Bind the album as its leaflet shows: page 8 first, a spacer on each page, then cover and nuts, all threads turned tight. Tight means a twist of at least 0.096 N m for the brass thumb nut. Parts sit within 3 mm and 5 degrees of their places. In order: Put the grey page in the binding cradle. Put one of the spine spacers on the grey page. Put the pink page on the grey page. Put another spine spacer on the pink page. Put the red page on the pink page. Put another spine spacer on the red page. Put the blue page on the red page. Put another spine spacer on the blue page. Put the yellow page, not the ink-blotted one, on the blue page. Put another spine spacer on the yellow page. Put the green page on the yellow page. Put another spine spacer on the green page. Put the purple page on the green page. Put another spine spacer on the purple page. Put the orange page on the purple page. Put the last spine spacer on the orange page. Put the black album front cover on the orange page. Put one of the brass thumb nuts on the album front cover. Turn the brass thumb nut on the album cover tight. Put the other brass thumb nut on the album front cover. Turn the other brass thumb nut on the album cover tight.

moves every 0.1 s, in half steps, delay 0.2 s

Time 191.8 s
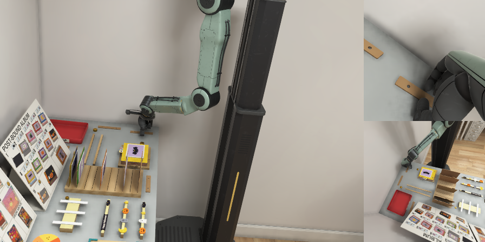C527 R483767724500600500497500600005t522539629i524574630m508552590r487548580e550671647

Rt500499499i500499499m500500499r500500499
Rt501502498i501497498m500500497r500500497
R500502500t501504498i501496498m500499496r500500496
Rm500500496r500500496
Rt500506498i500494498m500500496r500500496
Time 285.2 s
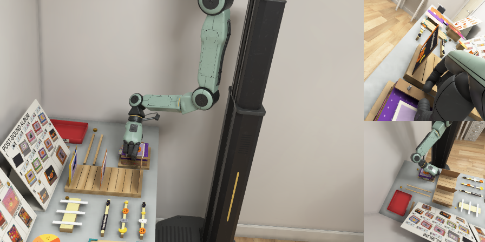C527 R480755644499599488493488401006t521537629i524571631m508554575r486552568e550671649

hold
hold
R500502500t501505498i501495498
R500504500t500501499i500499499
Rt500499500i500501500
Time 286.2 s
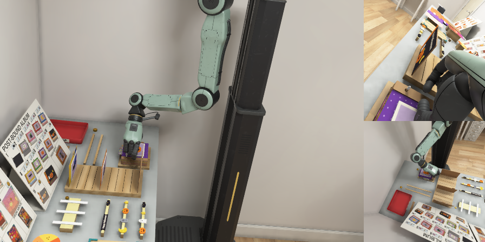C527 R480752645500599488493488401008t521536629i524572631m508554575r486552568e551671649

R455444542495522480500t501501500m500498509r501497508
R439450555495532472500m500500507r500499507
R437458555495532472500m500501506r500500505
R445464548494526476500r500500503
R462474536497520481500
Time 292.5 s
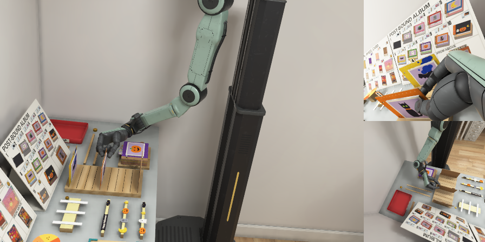C527 R450742626502534406400496497001t519542649i521571650m508552590r487548580e537671655

Rt500504500i500496500
Rt500505500i500494500
Ri501494500
Rt500505500i501494500
Rt501505498i501493498
Rt502516494i503483493m500500497r500500497
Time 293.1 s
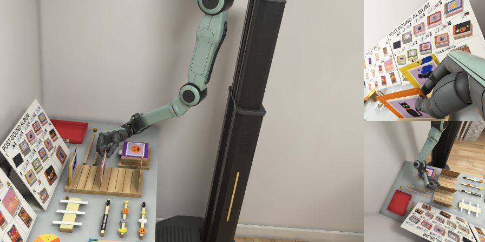C527 R450742627501534406400496497000t519546649i522566651m508552590r487548580e537671655

R500490500t503527488i505473487m500499496r500500496
R500476500t504530487i506472486
R500460508499504496500i505472486m500500496r500500496
R501450523499512487500m500500496
R503444538498518481500m500500496r500500497
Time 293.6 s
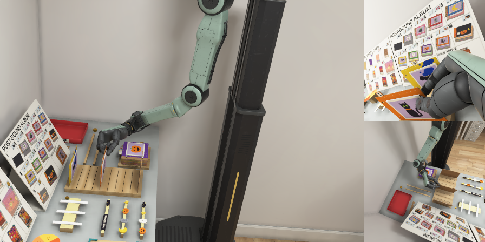C527 R450737627501534406400498498000t519547648i522564650m508551585r487548576e542671653

R507442557497520477500m500500496r500501497
R508446578498518475500
R509464597500510475500m500500496r500501497
R513482608500504473500
R516492611501502469500t506528488m500501497r500501497
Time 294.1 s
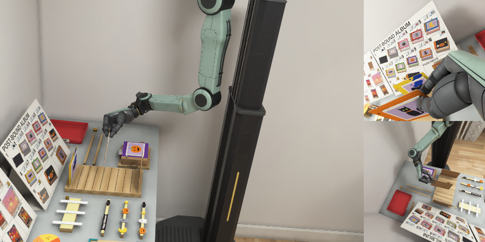C527 R452722649493535407404522515000t518548648i523564650m508552578r487550570e550671648

R521498606503500464500
R528508585503498453500
R530516561505500448500t507528488m500501499r500501499
R531522541505500446500
R531524526506500444500
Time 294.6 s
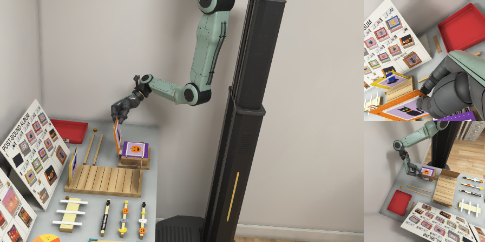C527 R459724671504537407418554518000t518548648i523564650m508553576r487551568e540671657

R530526520506500444500
R530528520506500444500
R530528520506500444500
R527528517506500444500
R518532511504500443500
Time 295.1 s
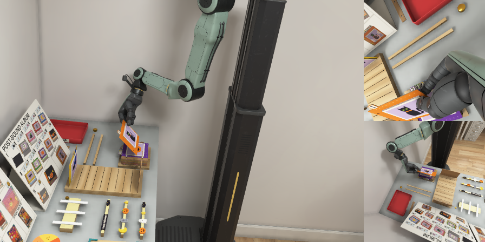C527 R468731678521534408457587523000t518548648i523564650m508554576r486551567e532670664

R509534506503500445500
R501534502504498450500
R498532501505498456500t508528487
R498526500505500464500
R498516500504500474500
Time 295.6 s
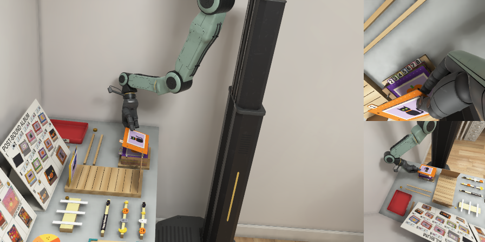C527 R471740680534523409504597526000t518548648i523564650m508554576r486551567e516665675

R500508500503500488500
R500502500
hold
hold
R500502500507500496500
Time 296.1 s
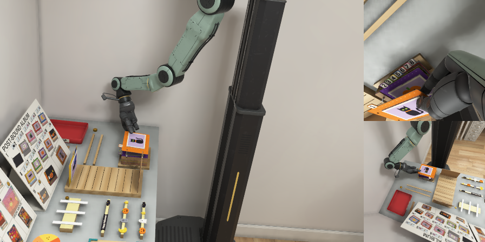C527 R471742680536520409516595527000t519548648i523564650m508554576r486551567e511662678

R500504500515500491500
R500504500515502491500
R500504500512502493500t509528488
R500504500507500496500
hold
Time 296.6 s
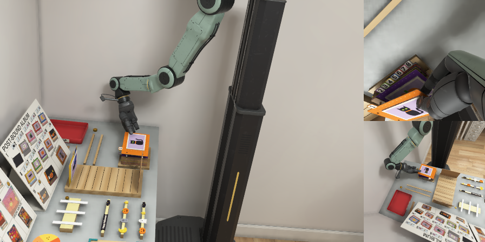C527 R471743680537528411522590538000t519548648i523564650m508554576r486551567e511663675

hold
hold
R500502500
R501504502
R501504502
R500506500
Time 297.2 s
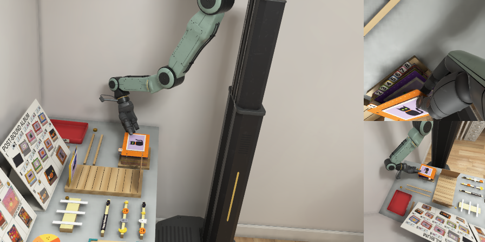C527 R472744680537528412522590538000t519548648i523564650m508554576r486551567e511663676

R499506498
R499504496
R501502496
R501502496
R499502498t510529487
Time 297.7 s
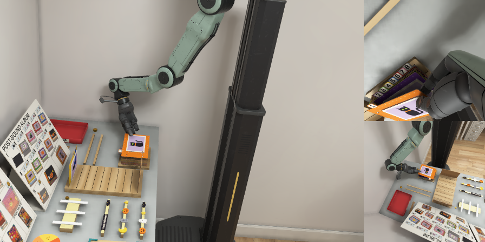C527 R471745679537528412522590538000t519548648i523564650m508554576r486551567e510662676

R498504501
hold
R499502504
R501504502
R502506499
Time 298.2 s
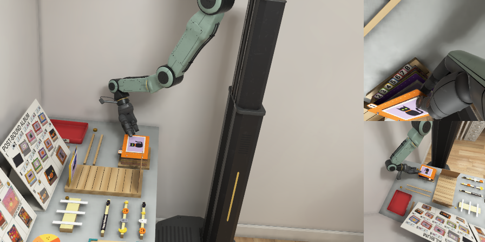C527 R471746679537528412522590538000t519548648i523564650m508554576r486551567e509662676

hold
R500504498
hold
R500500500
hold
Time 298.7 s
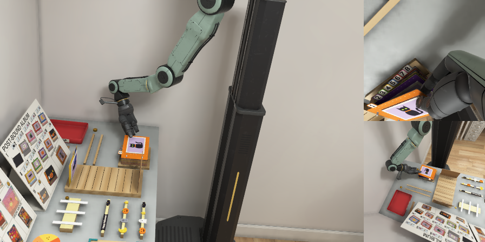C527 R471747679537528412522590538000t519548648i523564650m508554576r486551567e509662676

hold
R500500500t508522492i503479491
Rt503508498i501493498
Rt501500500i501500500
R500502500t501500500i501500500
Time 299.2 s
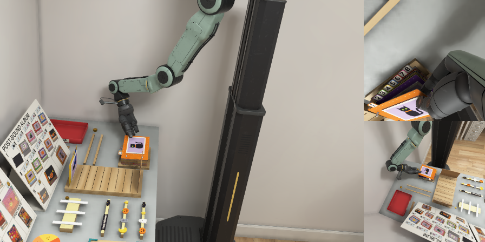C527 R471747679537528412522590538000t519547648i522565650m508554576r486551567e509662676

Rt500499499i500500499
Ri500500499
Rt501497499i500502499
R500500502t501496500i500504500
R500500510t501496500i500504500
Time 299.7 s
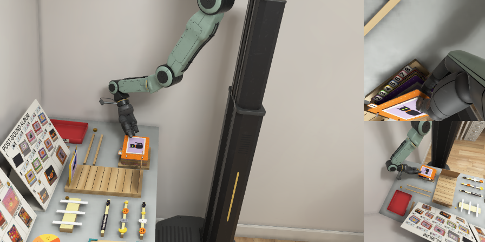C527 R471748679537528412522590538000t518545648i523567650m508554576r486551567e509662677

R497500520t500499500i500502500
R496500526
R493498527500498500500i500499500
R490490522504490501500
R486480515509482504500m500500501r500500501
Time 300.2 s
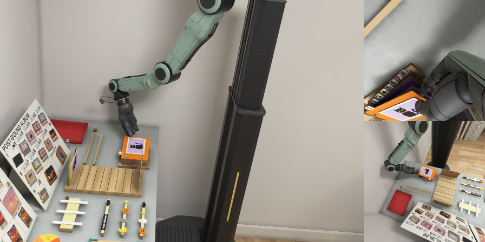C527 R471748685538527412522590537001t519542647i523570650m508554576r486551567e505659681

R484470504512470509500t500500501i499501500m500499506r500498506
R483464494516460512500t500499501m500499508r500499506
R485466486517456514500m500499505r500499506
R491470477515454516500i499501500m500500508r500499506
R494474474512452517500r500499505
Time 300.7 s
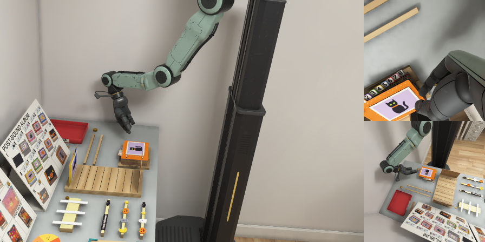C527 R467740686559543431500585553001t519542648i522571650m508552583r487550573e509663672

R495476472512452517500r500499504
R496478472512456517500m500500502
R496480472510458517500
R497484479507466512500
R499490487506478510500
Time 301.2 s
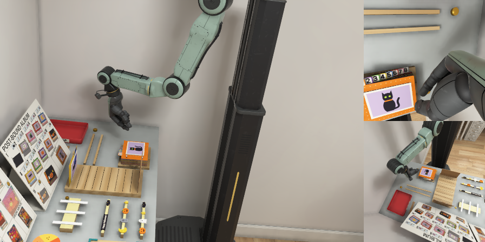C527 R466734681572561467462574555001t519541648i521571650m508552589r487549579e520668660

R499494494503488505500
hold
hold
hold
Rt514505500i499509502m500501503r500500501
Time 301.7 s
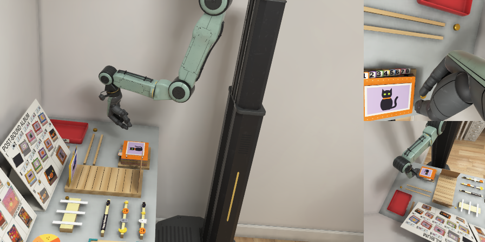C527 R466733679573565477453571552001t519541648i521571650m508552589r487548579e524669657

Rt543523491i500544500m498510534r500497516
Rt557543474i503576485m495558560r497525554
Rt545558456i510583467m494611541r492585559
Rt509562448i512553471m500613502r491621520
Rt489544462i510523482m503570477r495595487
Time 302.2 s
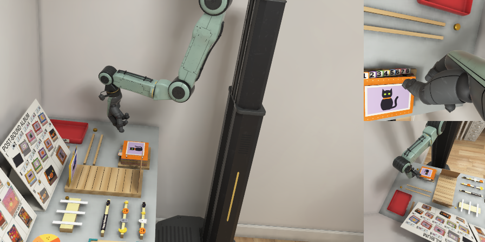C527 R466733679573565477453571552026t579581625i524645638m503608651r483573635e524669657

Rt491521480m503523484
Rt496503498i502497503m501496502r500508493
Rt497491511i503489510m500444523r501473516
Rt489482520i503476518m501387499r505410515
Rt477476521i503473518m501387451r508382470
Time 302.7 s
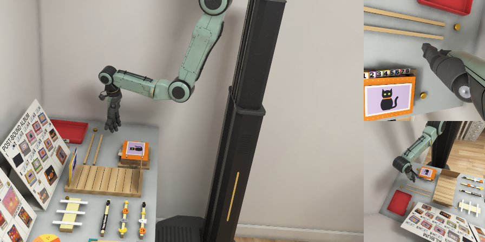C527 R466733679573565477453571552022t571621592i535663625m506660641r478662628e524669657

Rt476480513i501479513m501432431r507413430
Rt482488506i500487507r504466440
Rt492497499r501497475
Rt497497501i500496501m500500492r500501492
R500502500m500501494
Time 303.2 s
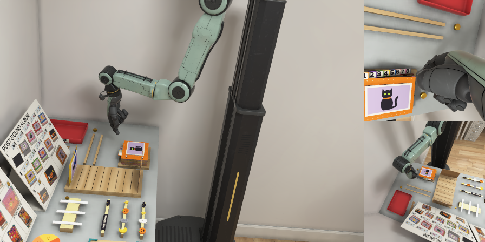C527 R466733679573565477453571552000t542595613i537633645m507547583r487544577e524669657

R486506497501496506500
R467510494502488515500t500499500
R442518492506480524500
R422526489508474535500
R411532486506470541500
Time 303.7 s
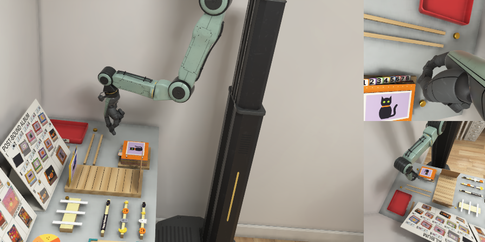C527 R456737679565575487438562548000t542593613i537631645m507548577r487545571e523669657

R406534487504468544500
R408534490501468546500
R410534488499468547500
R410534488496466549500
R409534492494466548500
